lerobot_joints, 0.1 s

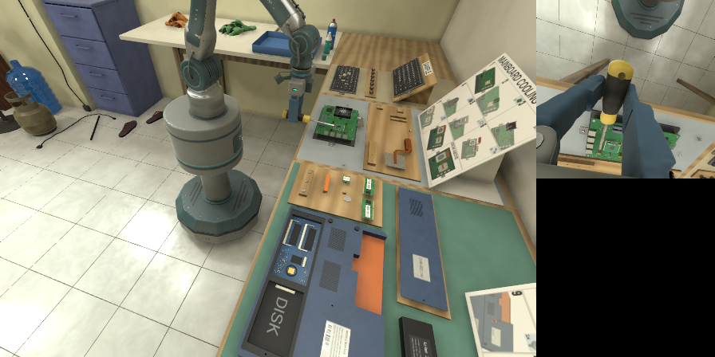R joints 18 10 122 1 49 -9, 426 -126 870, 0 1 -100, 17 99 1, 32. Torso joints 19. Base. Camera 454 -940 1360, -11 69 -72, 99 17 2
{"j1.pos": 18.0, "j2.pos": 9.9, "j3.pos": 121.5, "j4.pos": 0.9, "j5.pos": 48.9, "j6.pos": -8.7, "grip.pos": 36, "t1.pos": 18.5, "forward.pos": 0.0, "left.pos": 0.0, "turn_left.pos": 0.0}

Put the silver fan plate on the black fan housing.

{"j1.pos": 22.1, "j2.pos": 15.6, "j3.pos": 113.5, "j4.pos": 0.2, "j5.pos": 50.5, "j6.pos": -12.4, "grip.pos": 13, "t1.pos": 18.6, "forward.pos": 0.0, "left.pos": 0.1, "turn_left.pos": 0.0}
